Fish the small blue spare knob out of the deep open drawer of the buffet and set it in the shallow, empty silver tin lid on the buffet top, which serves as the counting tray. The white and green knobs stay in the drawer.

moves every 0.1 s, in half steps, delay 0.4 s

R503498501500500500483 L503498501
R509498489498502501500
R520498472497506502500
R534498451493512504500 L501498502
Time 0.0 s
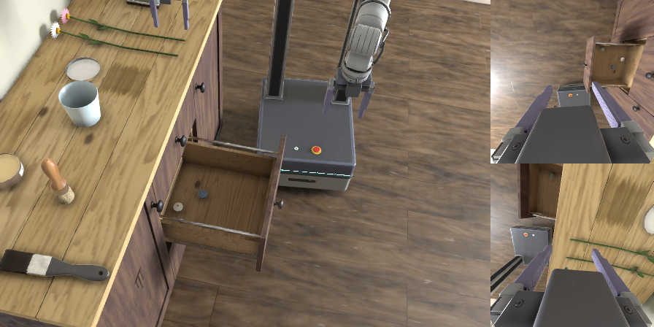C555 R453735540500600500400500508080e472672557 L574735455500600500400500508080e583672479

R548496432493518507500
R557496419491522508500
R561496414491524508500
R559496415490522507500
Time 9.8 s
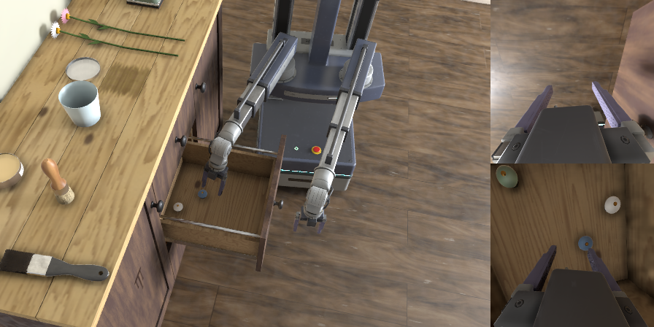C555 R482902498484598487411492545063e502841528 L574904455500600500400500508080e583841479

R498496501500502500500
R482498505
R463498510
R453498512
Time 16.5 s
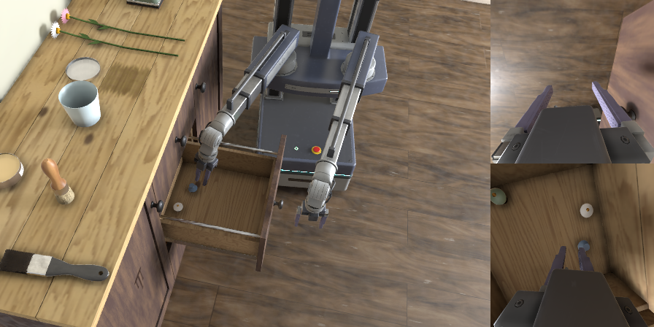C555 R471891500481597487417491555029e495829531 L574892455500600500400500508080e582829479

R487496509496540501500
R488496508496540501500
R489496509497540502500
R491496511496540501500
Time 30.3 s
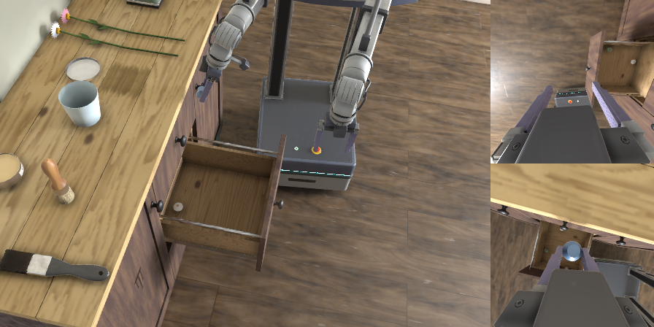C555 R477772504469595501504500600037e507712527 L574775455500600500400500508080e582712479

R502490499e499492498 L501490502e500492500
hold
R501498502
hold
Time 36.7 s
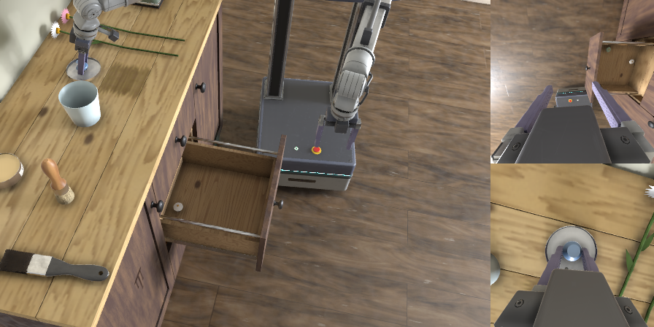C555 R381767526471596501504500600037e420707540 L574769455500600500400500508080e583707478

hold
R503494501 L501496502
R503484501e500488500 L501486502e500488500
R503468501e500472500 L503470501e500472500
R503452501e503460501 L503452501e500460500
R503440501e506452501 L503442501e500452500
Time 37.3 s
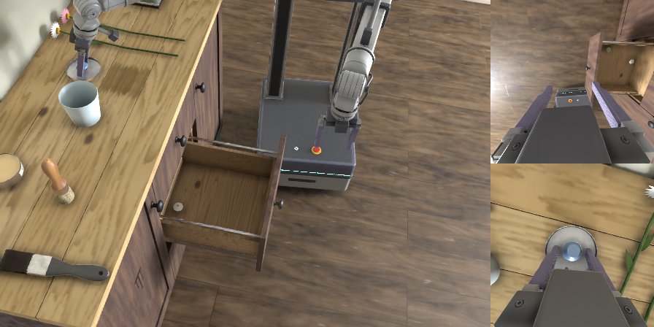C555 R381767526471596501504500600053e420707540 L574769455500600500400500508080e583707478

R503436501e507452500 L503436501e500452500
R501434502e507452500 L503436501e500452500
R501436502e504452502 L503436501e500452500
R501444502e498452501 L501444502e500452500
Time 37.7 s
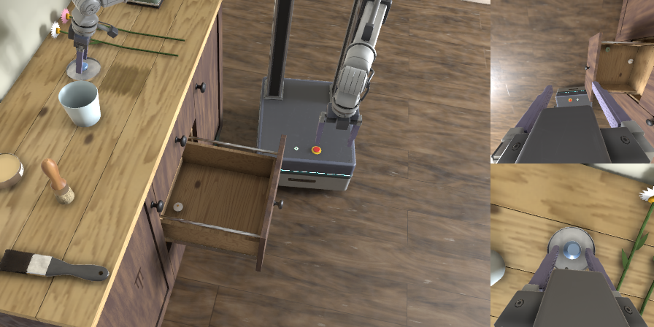C555 R381763526471596501504500600053e420702540 L574766455500600500400500508080e583702478

R503458501e493460500 L501458502e500460500
hold
L503494501
hold
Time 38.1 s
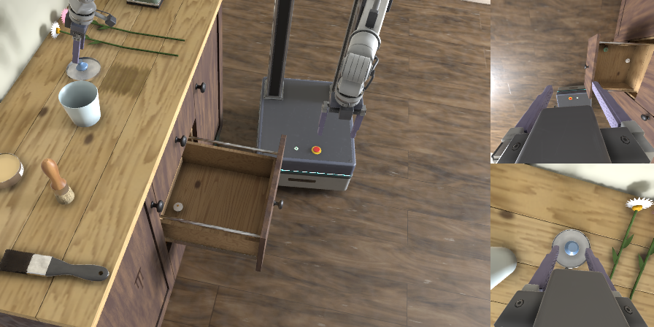C555 R381752526469595501504500600053e421692540 L574755455500600500400500508080e583692478

hold
hold
hold
hold
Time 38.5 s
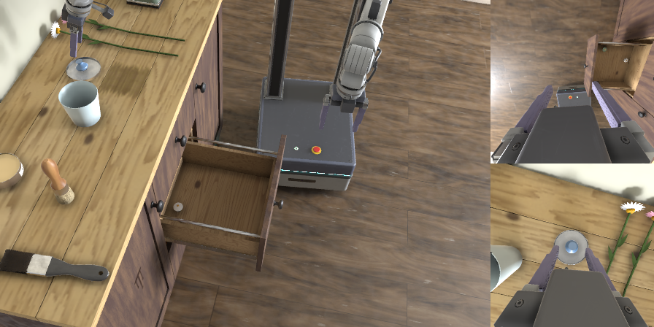C555 R381747526471596501504500600053e420687540 L574749455500600500400500508080e582687478

hold
hold
hold
hold
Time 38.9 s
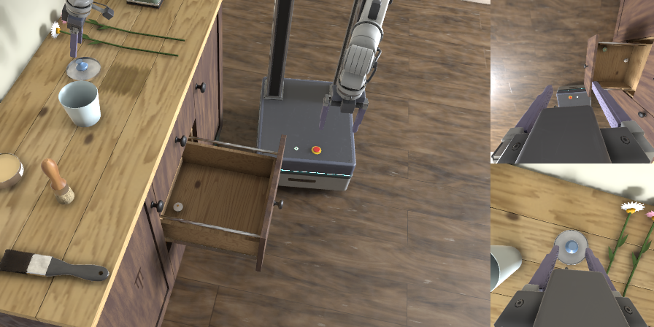C555 R381747526471596501504500600053e420687540 L574749455500600500400500508080e582687478

hold
hold
hold
hold
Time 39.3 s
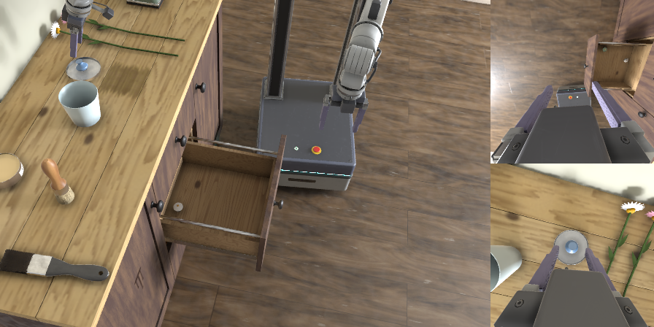C555 R381747526471596501504500600053e420687540 L574749455500600500400500508080e582687478

done
